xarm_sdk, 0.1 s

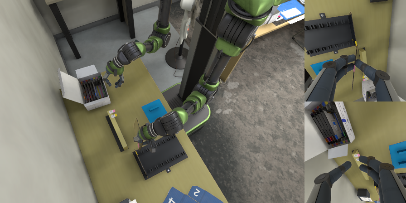R 528 -72 1028, 31 7 -95, -87 43 -25, 18, tips 0 -18 145, 12 17 146, -12 17 146. L 562 284 1022, 23 -13 -97, 89 -36 26, 0, tips 0 7 144, 12 -7 146, -12 -7 146. Base. Camera 673 537 1963, -25 -38 -89, -84 55 0
right.set_servo_cartesian([527.9, -72.4, 1027.6, -165.1, 11.4, -113.6])
right.set_gripper_position(118)
right.move_thumb(0.0, -17.8, 144.9)
right.move_index(11.5, 16.9, 146.3)
right.move_middle(-11.5, 16.7, 146.2)
left.set_servo_cartesian([561.9, 283.5, 1021.7, 165.1, 1.9, 67.3])
left.set_gripper_position(0)
left.move_thumb(0.0, 6.6, 144.4)
left.move_index(11.5, -7.0, 146.3)
left.move_middle(-11.5, -7.2, 146.2)
base.move(0.0, 0.0, 0.0)

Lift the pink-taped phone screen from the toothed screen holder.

right.set_servo_cartesian([503.9, -19.8, 1045.6, -157.1, 17.4, -116.8])
right.move_thumb(0.0, -17.9, 144.8)
right.move_index(11.5, 17.0, 146.3)
right.move_middle(-11.5, 16.9, 146.1)
left.set_servo_cartesian([552.0, 221.1, 1036.3, 157.1, -4.2, 60.9])
left.move_thumb(0.0, -13.8, 133.2)
left.move_index(11.5, 10.3, 137.8)
left.move_middle(-11.5, 8.7, 138.5)
base.move(0.0, -0.2, 0.0)
